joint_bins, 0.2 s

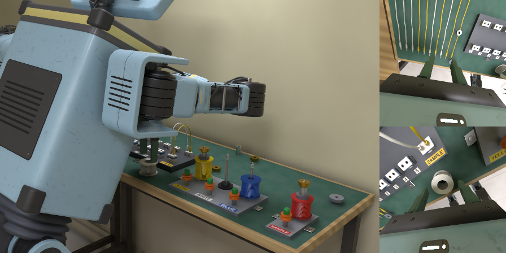R joints 108 8 -96 120 -102 88 -48, 304 27 65, 0 1 -100, -33 -94 -1, 72. L joints 131 82 -100 132 94 -92 50, 360 365 161, -1 0 -100, 0 -100 0, 39. Torso joints 397. Base. Camera -641 -1011 605, 70 64 -30, 68 -73 3

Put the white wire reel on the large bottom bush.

123 128 122 125 120 124 127 168 128 128 128 128 128 128 128 91 128 128 128 128
